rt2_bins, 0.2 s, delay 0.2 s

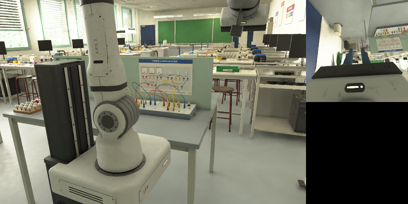R 388 207 500, 0 74 -67, -100 0 0, 24. Base. Camera 426 -515 525, -41 87 -29, 91 42 -3

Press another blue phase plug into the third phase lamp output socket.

0 129 127 128 128 128 128 199 152 128 133
